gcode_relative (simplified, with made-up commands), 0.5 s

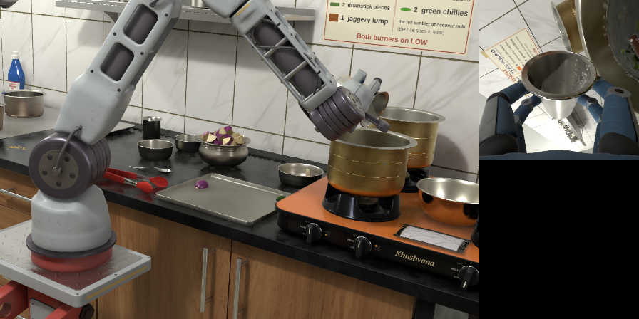R 768 -399 304, 98 20 -3, -11 38 -92, 61, tips 18 -38 146, 18 39 146, -18 36 146, -18 -36 146. Camera -476 -845 509, 83 49 -27, 53 -85 6

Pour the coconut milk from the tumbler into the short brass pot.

G91 G1 X2.3 Y20.1 Z7.0 A-7.7 B-5.6 C5.0 S46.6
